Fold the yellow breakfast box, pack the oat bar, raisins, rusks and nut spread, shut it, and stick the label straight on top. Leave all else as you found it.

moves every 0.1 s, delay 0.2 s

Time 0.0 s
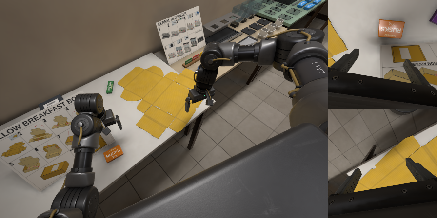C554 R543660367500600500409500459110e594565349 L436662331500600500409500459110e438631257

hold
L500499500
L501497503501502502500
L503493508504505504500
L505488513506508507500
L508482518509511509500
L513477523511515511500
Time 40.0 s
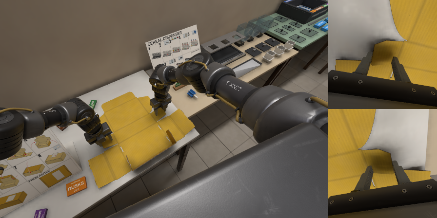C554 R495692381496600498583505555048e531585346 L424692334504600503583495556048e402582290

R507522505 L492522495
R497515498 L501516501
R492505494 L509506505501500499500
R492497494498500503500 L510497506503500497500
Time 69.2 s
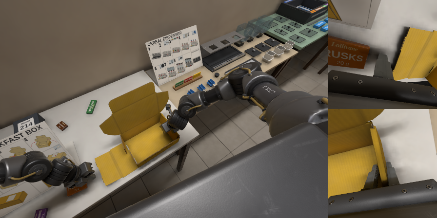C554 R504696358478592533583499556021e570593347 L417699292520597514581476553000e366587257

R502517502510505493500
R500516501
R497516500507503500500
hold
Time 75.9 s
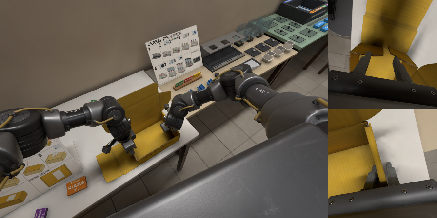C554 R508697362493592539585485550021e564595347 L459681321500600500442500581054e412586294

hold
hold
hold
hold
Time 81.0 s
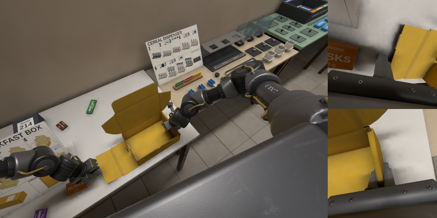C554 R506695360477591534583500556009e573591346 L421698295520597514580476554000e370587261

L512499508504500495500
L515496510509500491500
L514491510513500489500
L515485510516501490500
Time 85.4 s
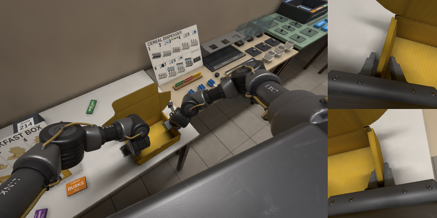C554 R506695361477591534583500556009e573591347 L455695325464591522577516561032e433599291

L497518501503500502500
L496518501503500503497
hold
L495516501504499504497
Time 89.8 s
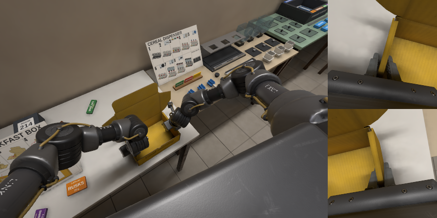C554 R506695361477591534583500557009e573592347 L455695326465591523578515561020e431599291

L498519501
hold
hold
hold
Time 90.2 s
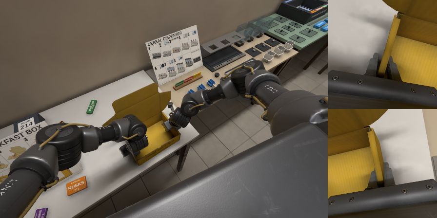C554 R506695362477591534583500556009e573592347 L455697326467592521578514561021e431599291

hold
L496515502504500505505
hold
L496516502
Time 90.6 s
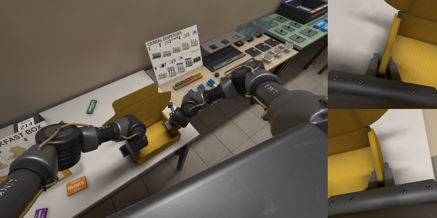C554 R506695361477591534583500556009e573592347 L455697325468593520578514561020e431599291

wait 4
L496515502504500506510
L496515502504500506505
L497515502
hold
L497513503506500505500
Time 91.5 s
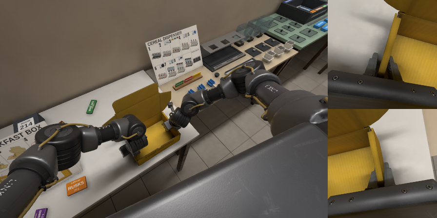C554 R507695361477591534583500556009e573592347 L455697325468593519578515560030e431599291

L497506503507501503500
L497498503509502500503e487497500
L499495504511504496500
L500493505511505493500
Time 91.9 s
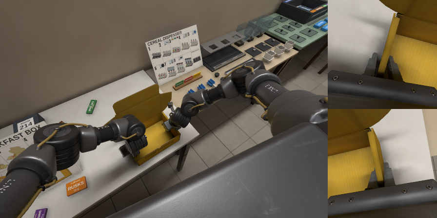C554 R506695361477591534583500556009e573591347 L455697325469593521579513560025e430599290

L502495504508504494500
hold
L502500501502501500500
hold
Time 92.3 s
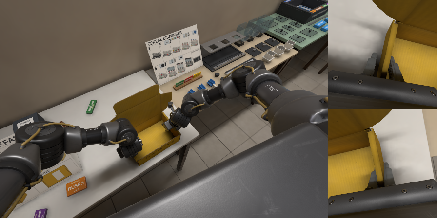C554 R507695361477591534582500557009e574591347 L456694326478592533582500557028e421597290

R500502501500500500500
hold
hold
hold
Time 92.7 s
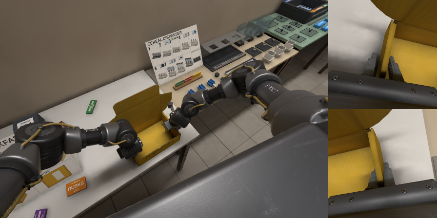C554 R507695361477591534582500557009e573591346 L456694326477591534583500556028e420597289

R491502494 L491500494
R482502488e482504501 L482500488
R474502483 L475501483
R473502482 L474501482
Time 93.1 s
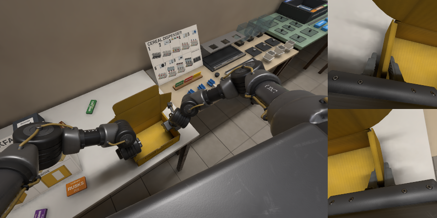C554 R504695359477591534582500557009e572592346 L453694324477591534583500556028e419597289

R473502482 L474501483
R477502483 L478500485
R485502489 L487500491
hold
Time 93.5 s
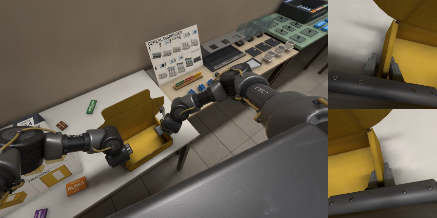C554 R495695353477591534582500557009e564594346 L444694317478591534583500556028e409596286

L499501500
hold
hold
R500502500500500500523 L500500500500499500504
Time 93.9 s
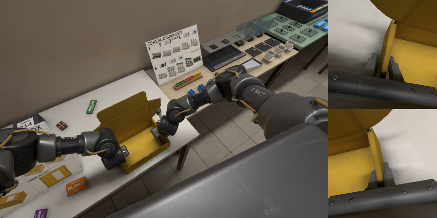C554 R492695351477591534582500557009e560595345 L442694316477591534583500556028e404596284

hold
L500500500500500500500
hold
R500494501 L500494500
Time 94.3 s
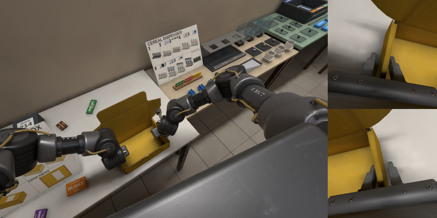C554 R492695350477592533582500557033e560595345 L442694316477591534582500557032e405596284

R500482501 L500483501
R499466501 L500469501e496482508
R499454501 L500458500e497473513
R506450501499502500534 L502450498499497499540e503460521
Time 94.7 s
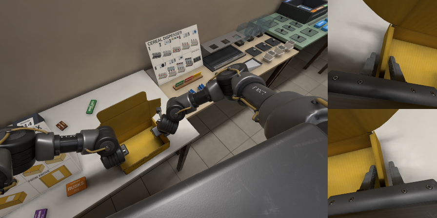C554 R493691350477591533582500557032e561594346 L442690316477591534583500556032e404595285

R517455501498506500500 L505449494498491497540e510449526
R532466502496512500500 L509452488496481494540e517440528
R546481503495517500500 L515457480494470490529e522436525
R555491504493521500500 L518461474493462489500e523437520
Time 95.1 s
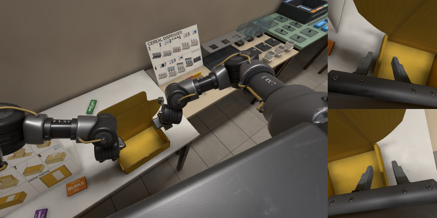C554 R497672351478592533585501552054e565584350 L443670314478593531578497563055e405580292

R558494504493523500500 L518464473492460490500e520444513
R555491510493526500500 L516468476492464493500
R547488520492529500500 L513475481493472495500
R531484534492530500500e516489497 L508484487495481497500e508474502
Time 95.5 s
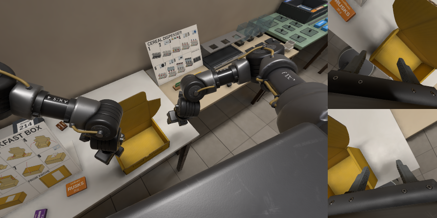C554 R518668352487595530597505525066e579578350 L449655305481597513538496592076e412556300

R512483544493529499500e494480507 L503493495
R495482548495526499500e474478513
R483482549496522499500e462479515
R476484546497519498500e454481514
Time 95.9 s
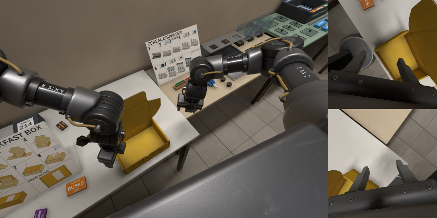C554 R528662367498597523599506484066e587572350 L453649301482598503516500599076e415546301

R473484546498517498500e449483512
R472484546498516498500 L500500499
R473485545498516499500
R475486542499515499500
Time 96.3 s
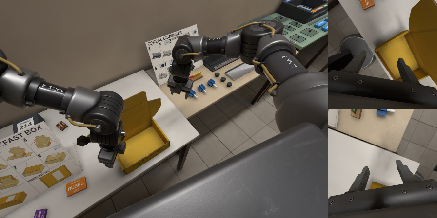C554 R519655385506598518591502458066e570564355 L453649301483598503517500599076e416546301

R480488534499512499500
R486492522500508499500
R494496510
R499499503501501500500
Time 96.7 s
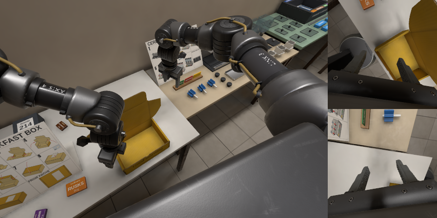C554 R510650400510599513581500442066e548561356 L453649301483598503517500599076e416546301

hold
hold
hold
hold
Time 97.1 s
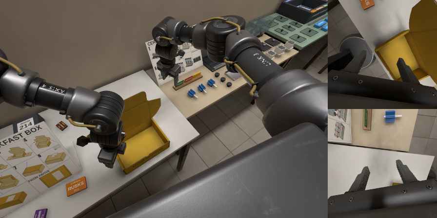C554 R508649402510598514580500440066e543561355 L453649301483598503517500599076e416546301

B501500503
B504500513
B509500526
B514500540
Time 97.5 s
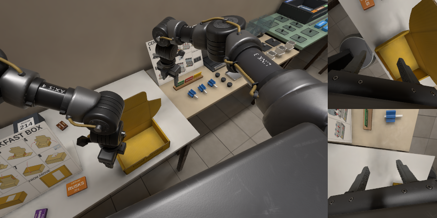C554 R509649402510598514580500440066e544561355 L453649301483598503517500599076e416546301

R496501501 L496501501 B518501551
R495501501 B521501561
L497500500500499499500 B524501568
L499500499 B526502572
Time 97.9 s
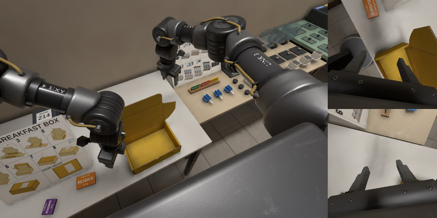C554 R508650402510598514580500440066e547561353 L452649300482598503517500599076e418546302

R500499499 B526502576
B526502574
B525502570
B523502564
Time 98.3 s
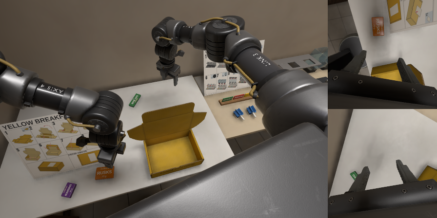C554 R508650402510598514580500440066e547561353 L452649300483599503516500599076e418546302

B520501556
B516501544
R503499499 B511501533
L502499499 B507501521
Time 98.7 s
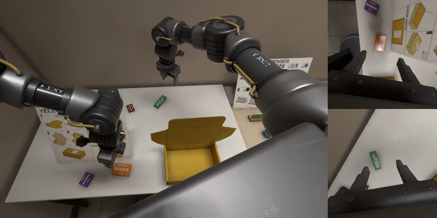C554 R508650402511598514580500440066e546561353 L453650300483599503516500599076e418546301

R503499499
R503499499 L502499500500501501500
hold
hold
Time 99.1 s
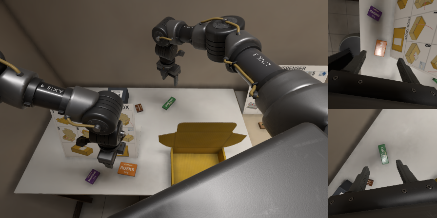C554 R509650402511598514580500440066e544561355 L453650301483599503516500599076e416546301

hold
hold
R499501500 L499501500 B500500500
R500505500e500505500 L500505500e500505500
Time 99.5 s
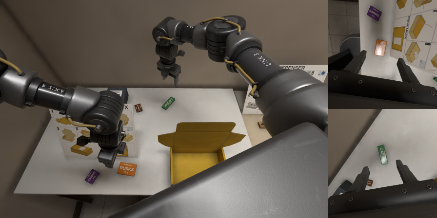C554 R509650402510598514580500440066e544561355 L453649301483598503517500599076e416546301

R501512499e500512500 L501512499e500512500
R501519500e500519500 L501519500e500519500
R500525501e499524500 L500525500e500525500
R500529500e499527500 L499529500e501528500
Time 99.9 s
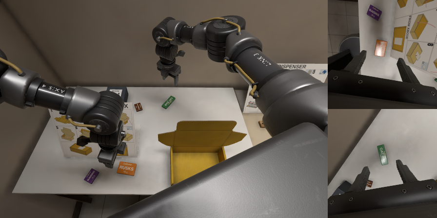C554 R509650402510598514580500440066e544561355 L453650301483598503517500599076e416545301

R500527499e500526500 L499527500e500527500
R500522499e500523500 L500522500e500523500
R500520500e500521500 L501519500e500520500
R500521500e500521500 L501521500e500521500
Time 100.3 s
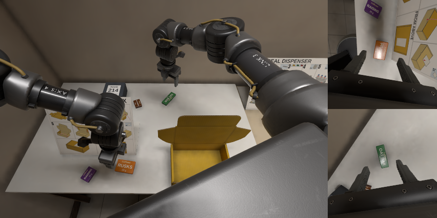C554 R509652402510598514580500440066e544561355 L453651301483598503517500599076e416546301

R500522500e500523500 L500523499e500523500
R500521500e500522500 L500522500e500522500
R500519500e500519500 L500519500e500519500
R500519499e500519500 L500518500e500518500
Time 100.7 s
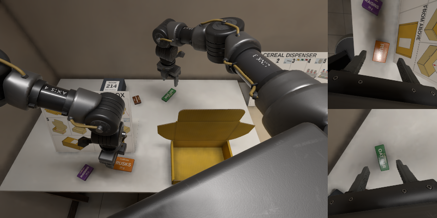C554 R509651402510598514580500440066e544561355 L453651301483598503517500599076e416547301

R500516499e501517501 L500515499e500516500
R500510500e502512501 L500509500e499510500
hold
R500499500 L500500500
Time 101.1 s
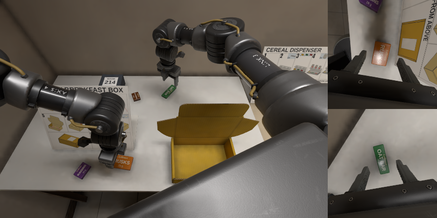C554 R509651402510598514580500440066e544561355 L453650301483598503517500599076e416546301

hold
hold
hold
R498513501500500500497 L505512499500499500497
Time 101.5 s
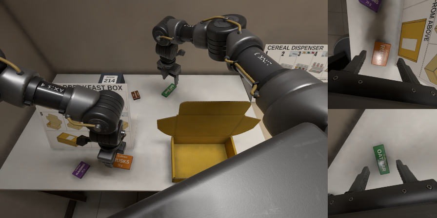C554 R509649402510598514580500440066e544561355 L453649301483598503517500599076e416545301

R497525501500499500500 L510524498500498500500
R497535501500498500497 L510534499500498500500
R497536502 L505537500
R497533501 L502534500
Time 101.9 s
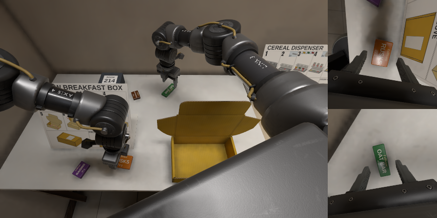C554 R508655403510598514581500441060e542564355 L455655300482598502515500599073e418550302

R498526501 L500527499
R500514500 L500515499
L500506499
hold
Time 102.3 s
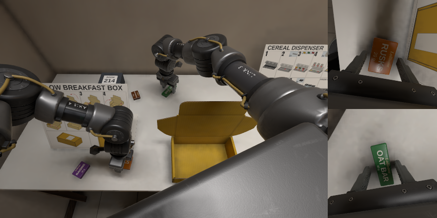C554 R507668403510599514581500442060e536572351 L456667300483598502514500599073e421561301

R500500501500500500497 L500500500500500500497
hold
R499500500
R500500499500500500497 L500500500500500500497
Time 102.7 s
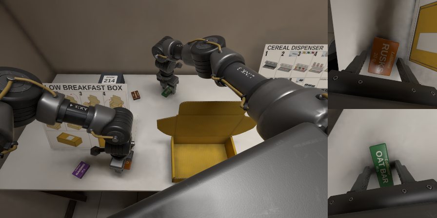C554 R507668403510598514581500442057e535573351 L456668300482598502514500599070e420563301

hold
R500499500500500500497 L500500500500500500497
hold
R499500500500500500497 L499500500500500500497
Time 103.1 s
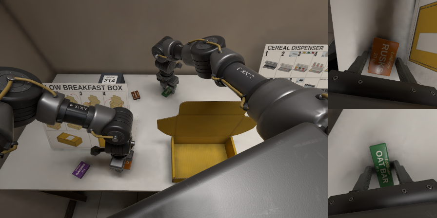C554 R507668403510598514581500442051e535573351 L456668300483598502514500599064e420563301

hold
R500500499500500500497 L500499500500500500497
hold
R500499500500500500497 L500500500500500500497
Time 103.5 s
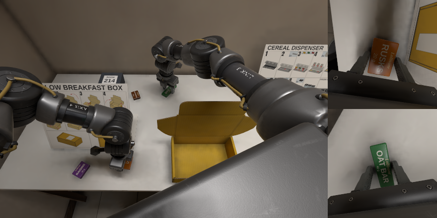C554 R507668403510598514581500442045e535573351 L456668300483598502514500599058e420563301

hold
R500500500500500500497 L500500499500500500497
hold
R500500500500500500497
